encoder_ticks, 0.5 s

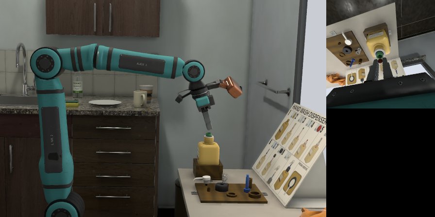R joints 25 -10 107 0 65 0, 570 -236 202, 28 -13 -95, 42 91 0, 12. Camera -359 -1790 549, 42 89 -16, 91 -42 3
2332,1933,3261,2050,2791,2049,12

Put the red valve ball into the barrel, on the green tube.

2331,1933,3276,2050,2777,2050,10
